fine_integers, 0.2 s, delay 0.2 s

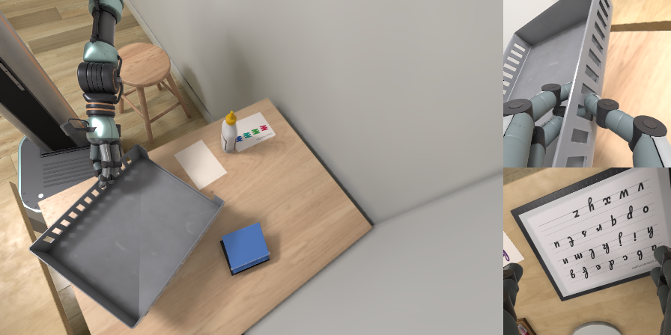R 544 -237 147, 0 0 -100, 0 100 0, 126, tips 0 -75 146, 12 74 147, -12 74 147. L 445 306 100, 84 -21 -51, -52 -60 -61, 0, tips 0 5 144, 12 -15 147, -12 -6 146. Camera 764 474 732, -36 26 -89, 32 94 15
54413,-23710,14736,9,-31396,32,12610,0,-7488,14559,1151,7362,14675,-1152,7362,14675,44522,30586,10030,-21928,12445,-13903,0,0,532,14370,1151,-1456,14660,-1152,-622,14612

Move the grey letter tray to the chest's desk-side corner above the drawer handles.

54381,-23709,14751,10,-31407,21,12610,0,-7487,14560,1152,7360,14675,-1151,7360,14675,43399,31032,6506,-21759,12818,-14092,18,0,-1273,13367,1151,745,13560,-1152,1308,13576
